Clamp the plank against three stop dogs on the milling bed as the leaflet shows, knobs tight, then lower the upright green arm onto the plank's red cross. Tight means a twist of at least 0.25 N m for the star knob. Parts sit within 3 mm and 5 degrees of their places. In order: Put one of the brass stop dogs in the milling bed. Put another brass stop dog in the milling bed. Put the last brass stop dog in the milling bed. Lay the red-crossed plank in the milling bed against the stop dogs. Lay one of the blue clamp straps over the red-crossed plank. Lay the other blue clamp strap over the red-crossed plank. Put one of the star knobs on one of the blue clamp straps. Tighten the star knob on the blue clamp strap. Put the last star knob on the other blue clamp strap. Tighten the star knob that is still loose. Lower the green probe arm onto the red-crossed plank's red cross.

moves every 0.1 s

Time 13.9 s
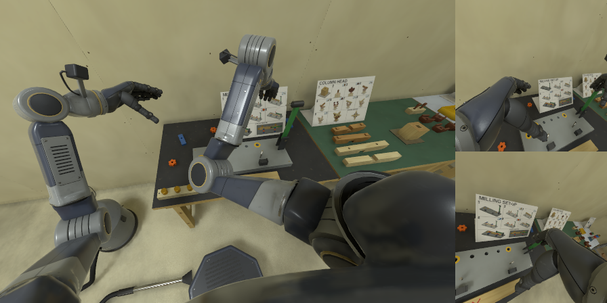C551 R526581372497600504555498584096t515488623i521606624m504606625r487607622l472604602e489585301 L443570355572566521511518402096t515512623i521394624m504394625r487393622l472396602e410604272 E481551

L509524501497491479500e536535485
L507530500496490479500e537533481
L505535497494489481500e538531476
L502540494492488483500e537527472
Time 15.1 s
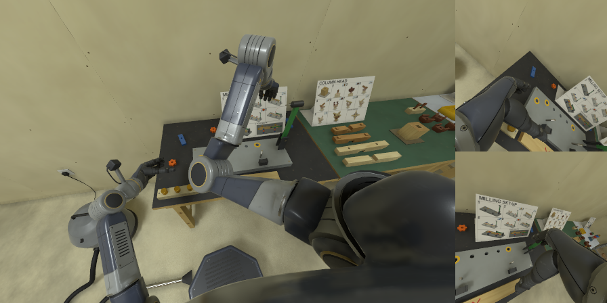C551 R526581372497600504555499584096t515488623i521606624m504606625r487607622l472604602e488585301 L436631335574536557568462437096t515512623i521394624m504394625r487393622l472396602e447632224 E481551

L474541458488487504500e502496455
L471535457489488506500e496493457
L470528457490489509500e492491459
L467521458491490510500e490489462
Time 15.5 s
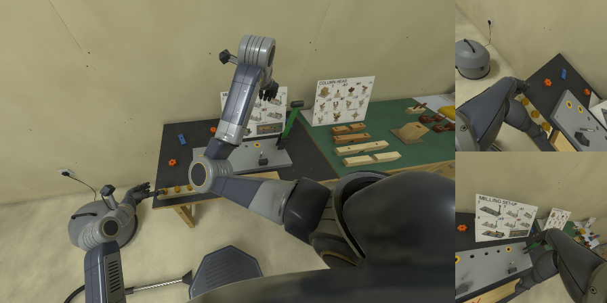C551 R526581372497600504555499584096t515488623i521606624m504606625r487607622l472604602e488585301 L421646316558553562582462457096t515512623i521394624m504394625r487393622l472396602e445629204 E481551

L467514462493492511500e488488466
L467507466494493512500e486487469
L468501469495494512500e485486472
L470496473496496512500e484485476
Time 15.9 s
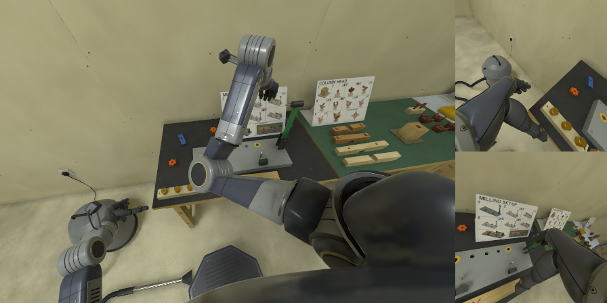C551 R526581372497600504555499584096t515488623i521606624m504606625r487607622l472604602e489585301 L407649304542565563590473467096t515512623i521394624m504394625r487393622l472396602e439623190 E481551

L473492477497497512500e484486479
L475490481498497512500e485486482
L478489485499498511500e486487485
L482488488499499509500e487489488
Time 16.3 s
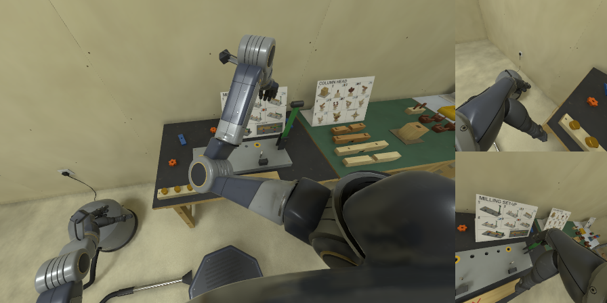C551 R526581372497600504555498584096t515488623i521606624m504606625r487607622l472604602e489585301 L395646295527574562595488472096t515512623i521394624m504394625r487393622l472396602e432616182 E481551

L485488491500499508500e489491491
L488489493500500507500e491492493
L491492494500500505500e493494495
L495494496500500503500e495496497
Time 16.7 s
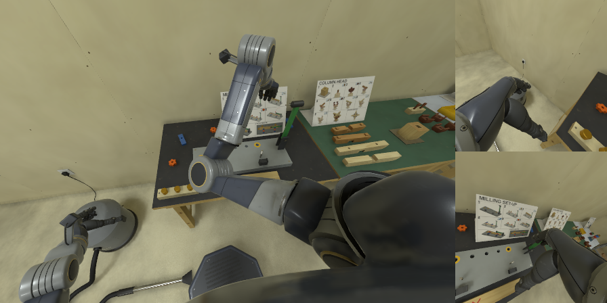C551 R526581372497600504555498584096t515488623i521606624m504606625r487607622l472604602e489585301 L388641292519577561596498472096t515512623i521394624m504394625r487393622l472396602e428612178 E481551

L498496498500500502500e498498499
Le500500501
hold
hold
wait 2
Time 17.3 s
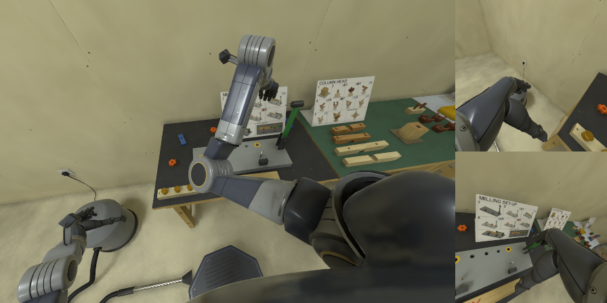C551 R526581372497600504555498584096t515488623i521606624m504606625r487607622l472604602e489585301 L388640292518577561596499472096t515512623i521394624m504394625r487393622l472396602e427611178 E481551

hold
L503499499
hold
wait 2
R501501499500500501500
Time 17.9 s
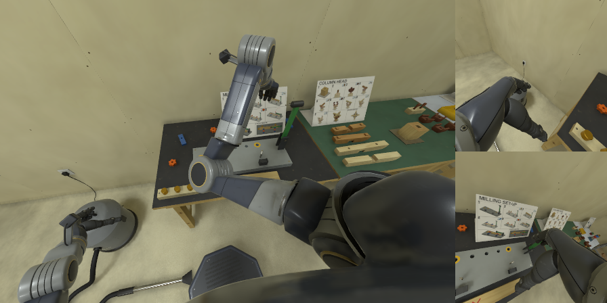C551 R526581372497600504555498584096t515488623i521606624m504606625r487607622l472604602e489585301 L388640292518577561596499472096t515512623i521394624m504394625r487393622l472396602e428611178 E481551

R500505498501500503500
R500512496503501507500e496505491 L501499499
R500519493505502511500e493508484
R501525490506504514500e493511479
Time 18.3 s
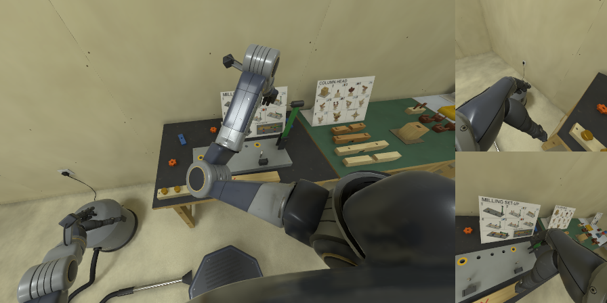C551 R525585371490599507555500583096t515488623i521606624m504606625r487607622l472604602e487587297 L388640292518577561596499472096t515512623i521394624m504394625r487393622l472396602e428611177 E481551

R505529486507507516500e493513475
R510529482509510516500e493514471
R517527478510513515500e495516469
R525524474510515513500e497515469
